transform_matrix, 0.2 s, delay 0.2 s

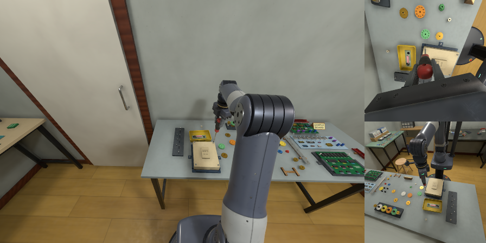R 578 -54 1032, 1 0 -100, -91 -42 -1, 32. Base. Camera 27 155 1505, 77 1 -64, 2 -100 0
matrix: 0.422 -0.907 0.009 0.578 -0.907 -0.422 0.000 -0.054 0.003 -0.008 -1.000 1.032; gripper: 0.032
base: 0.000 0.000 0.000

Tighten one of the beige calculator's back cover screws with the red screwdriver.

matrix: 0.979 -0.205 0.008 0.580 -0.205 -0.979 0.000 -0.053 0.007 -0.002 -1.000 1.033; gripper: 0.023
